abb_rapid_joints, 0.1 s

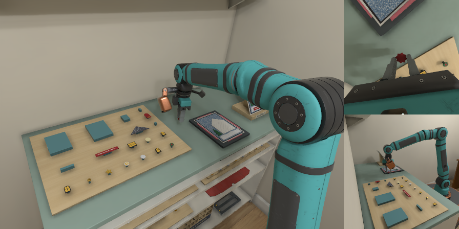R joints 36 11 99 0 70 -81, 621 -404 844, 0 0 -100, -71 71 0, 28. Camera 247 365 1417, 40 -73 -55, -85 -52 8
MoveAbsJ [35.9,10.9,99.1,0.2,69.9,-81.0], vmax, fine, tool0;
g_MoveTo 28.3;

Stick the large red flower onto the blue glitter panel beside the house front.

MoveAbsJ [41.1,8.8,102.2,-0.1,69.0,-86.1], vmax, fine, tool0;
g_MoveTo 26.0;
